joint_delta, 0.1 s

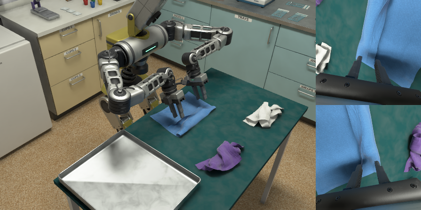R joints 89 39 -95 134 60 -90 7, 377 -107 63, 43 -1 -90, 90 -1 43, 34. L joints 89 34 -95 131 61 -90 8, 380 83 63, 43 0 -90, -90 1 -43, 34. Torso joints 364. Base. Camera 1016 -1039 1003, -50 61 -62, 77 64 1

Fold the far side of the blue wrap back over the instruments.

R509508526446587514434502 L507506526443587514433502 B500500500
